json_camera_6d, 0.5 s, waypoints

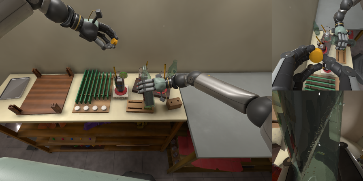R 16 -12 729, -97 17 18, -21 -15 -97, 0, tips 0 -7 141, 23 -1 142, 0 5 145, -23 -1 141. L -111 -221 603, 71 23 67, 7 92 -39, 24, tips 0 18 144, 23 -15 146, 0 -24 146, -23 6 140. Base. Head 8 52. Camera 723, 0 -61 -79
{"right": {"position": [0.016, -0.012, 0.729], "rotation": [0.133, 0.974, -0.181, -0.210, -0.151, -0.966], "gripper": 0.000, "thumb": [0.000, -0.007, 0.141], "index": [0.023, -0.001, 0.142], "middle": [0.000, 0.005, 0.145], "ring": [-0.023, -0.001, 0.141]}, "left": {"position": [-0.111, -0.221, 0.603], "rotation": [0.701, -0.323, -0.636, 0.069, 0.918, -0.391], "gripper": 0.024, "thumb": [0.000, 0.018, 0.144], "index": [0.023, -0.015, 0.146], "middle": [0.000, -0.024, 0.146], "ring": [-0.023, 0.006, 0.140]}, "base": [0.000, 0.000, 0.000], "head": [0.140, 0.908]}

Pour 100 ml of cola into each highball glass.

{"right": {"position": [0.016, -0.013, 0.728], "rotation": [0.136, 0.973, -0.185, -0.216, -0.153, -0.964], "gripper": 0.000, "thumb": [0.000, 0.016, 0.127], "index": [0.023, -0.009, 0.139], "middle": [0.000, -0.009, 0.138], "ring": [-0.023, -0.008, 0.138]}, "left": {"position": [-0.110, -0.221, 0.603], "rotation": [0.701, -0.323, -0.635, 0.069, 0.918, -0.390], "gripper": 0.010, "thumb": [0.000, -0.004, 0.134], "index": [0.023, 0.001, 0.139], "middle": [0.000, -0.005, 0.139], "ring": [-0.023, 0.006, 0.140]}, "base": [0.000, 0.000, 0.000], "head": [0.143, 0.907]}
